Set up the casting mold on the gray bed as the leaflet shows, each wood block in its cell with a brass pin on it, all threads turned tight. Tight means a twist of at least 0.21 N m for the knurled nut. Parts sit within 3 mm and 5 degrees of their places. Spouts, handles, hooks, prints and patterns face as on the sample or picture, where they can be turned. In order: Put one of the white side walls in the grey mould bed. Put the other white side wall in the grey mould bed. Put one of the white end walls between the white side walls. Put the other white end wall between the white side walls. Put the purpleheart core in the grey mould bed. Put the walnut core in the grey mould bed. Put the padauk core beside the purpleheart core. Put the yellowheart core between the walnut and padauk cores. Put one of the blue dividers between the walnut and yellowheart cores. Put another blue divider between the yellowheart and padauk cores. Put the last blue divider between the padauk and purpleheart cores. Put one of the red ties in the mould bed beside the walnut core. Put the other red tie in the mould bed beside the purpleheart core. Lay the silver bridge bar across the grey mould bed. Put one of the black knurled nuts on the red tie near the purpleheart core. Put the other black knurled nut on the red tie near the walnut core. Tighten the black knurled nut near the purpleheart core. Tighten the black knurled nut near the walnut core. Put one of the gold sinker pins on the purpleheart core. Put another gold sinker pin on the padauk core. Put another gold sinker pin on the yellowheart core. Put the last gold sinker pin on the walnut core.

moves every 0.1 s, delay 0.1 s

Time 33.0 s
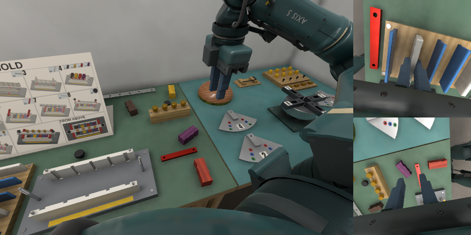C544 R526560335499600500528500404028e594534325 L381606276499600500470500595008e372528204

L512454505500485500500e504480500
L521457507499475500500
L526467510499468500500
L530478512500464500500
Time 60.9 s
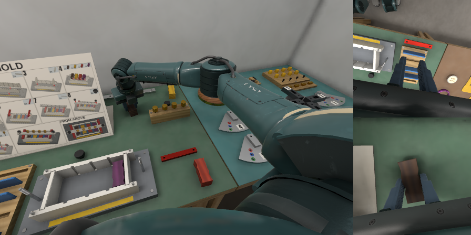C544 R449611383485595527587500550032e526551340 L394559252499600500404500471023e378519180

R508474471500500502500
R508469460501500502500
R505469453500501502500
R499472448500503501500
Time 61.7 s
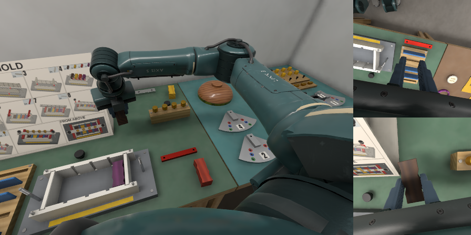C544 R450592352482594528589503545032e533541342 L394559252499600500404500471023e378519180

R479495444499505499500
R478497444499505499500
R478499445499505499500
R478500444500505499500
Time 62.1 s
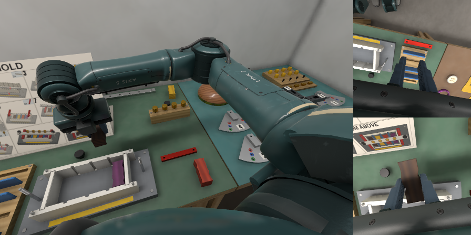C544 R440589324487595529593501537032e516540337 L394559252499600500404499471023e378519180

R479501446500504499500
R481504450499504500500
R484507459499503500500
R489510473500502500500
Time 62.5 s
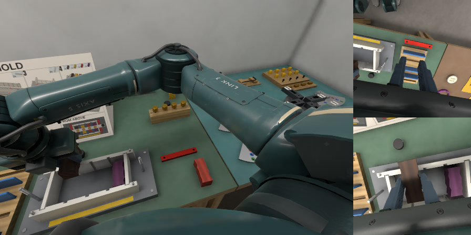C544 R431589301491595529595500530032e498540327 L394559252499600500404499471023e378519180

R494510486500501500500
R498506495
hold
hold
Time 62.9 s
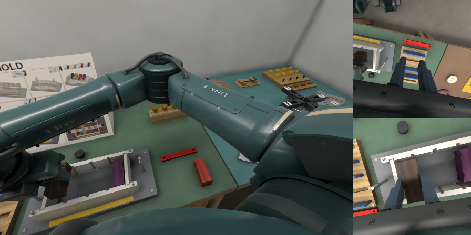C544 R428593293492595529596500528032e492541322 L394559252499600500404499471023e378519180

hold
R500507500
R500515501
R500524501
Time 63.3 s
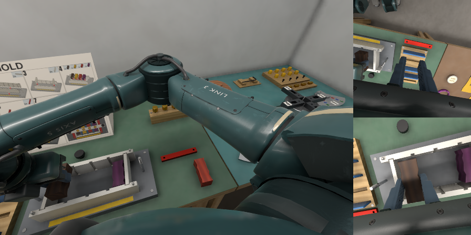C544 R428595293491595529596500529032e492542322 L394559252499600501404500471023e378519180

R500529500
R500525499e501516499
R500516499
R500507500
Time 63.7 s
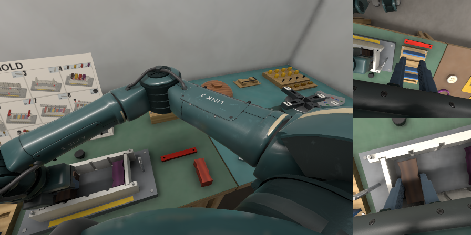C544 R428606293491595529596500529032e492548322 L394559252499600501404500471023e378519180

R500502500499500500510
R500500500499500500504
hold
R499500500
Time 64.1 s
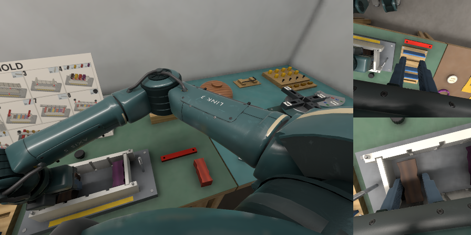C544 R428607293491596528596500529036e493549322 L394559252499600500404499471023e377519180

R499499500
R500493500
R500486500
R501483500
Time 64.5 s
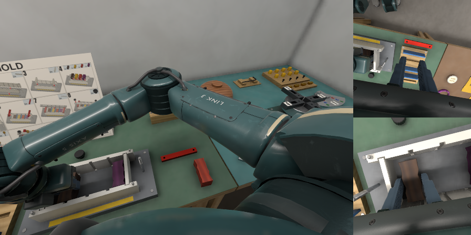C544 R428605293491596528596500529036e493549322 L394559252499600500404500471023e378519180

R503484501
R511488504
R519493507
R526499509
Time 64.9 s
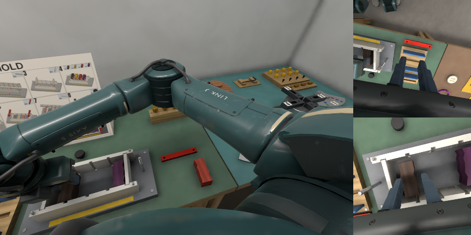C544 R431599294491595528596500529036e494545323 L394559252499600501404500471023e378519180

R528504509
R520511506
R509517502
R501520500
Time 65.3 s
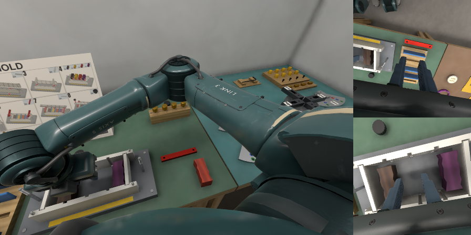C544 R440601297491595528596500529036e502546330 L394559252499600501404500471023e377519180

R497518499
R493511497
R490504496
R489501497
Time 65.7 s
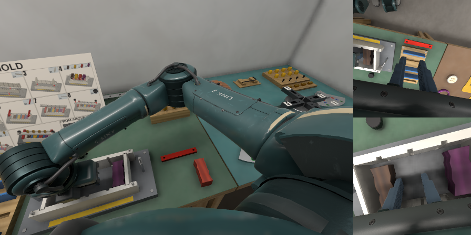C544 R439608297491596528596500529036e501549328 L394559252499600500404499471023e378519180

R491500497
R495499499
hold
R502497501
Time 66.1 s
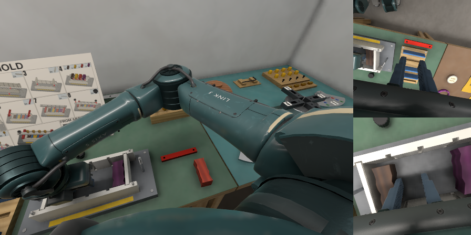C544 R436608296492596528596500529036e498549326 L394559252499600500404499471023e378519180

R505495501
R504496501
hold
hold
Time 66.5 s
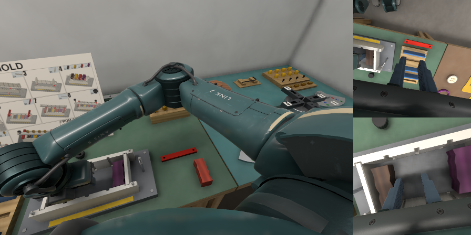C544 R437607296491596528596500529036e499549327 L394559252499600500404499471023e378519180

R500493501
R500484501
R501471500e501488502
R505461501499500499500e502480503
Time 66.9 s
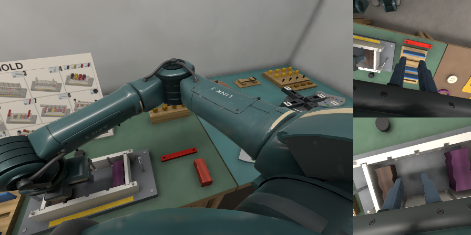C544 R437603296491596528596500529036e499547328 L394559252499600500404500471023e378519180

R515459502497500499500e511469508
R528464504495500498500e522473514
R543479507491501498500
R554496508488501497524
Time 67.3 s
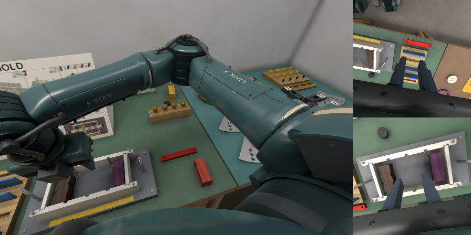C544 R443586297493597524596500529036e505536331 L394559253499600501404500471023e378519180

R560506509487501496500
R561511509488502496500
R562512509488502496500
R562512508487501495500
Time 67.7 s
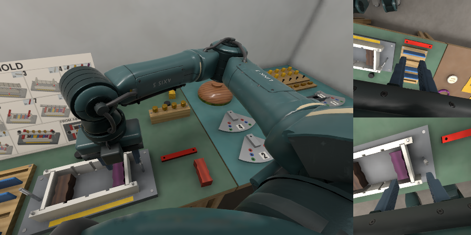C544 R471588301497600505596501526058e529541341 L394559252499600501404500471023e378519180

R562512508486501495500
R562512508487501495500
R562512508487501496500
R561513508487502495500
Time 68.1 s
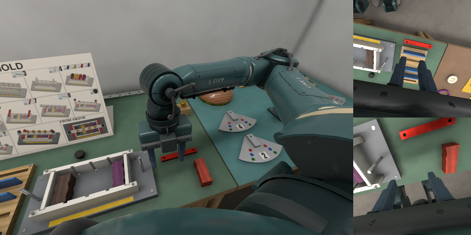C544 R494592304502599488597501525060e560547341 L394559252499600501404500471023e378519180

R553516507489501496500
R542519506492501497500
R526518503495501497500
R512515502497500498500
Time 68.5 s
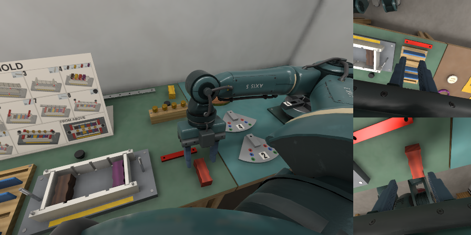C544 R517598307506596472597501523060e588548330 L394559252499600501404500471023e378519180

R504509501
hold
hold
hold
R499505500
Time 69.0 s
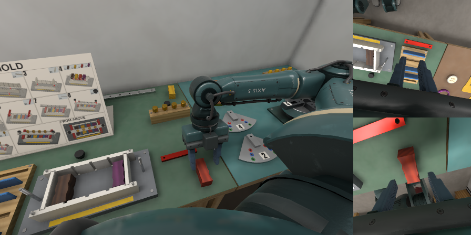C544 R520602307507595469597500523060e591548328 L394559252499600501404500471023e378519180

R499510500501501500500
R499517500
R499521500
R500519500e498502501
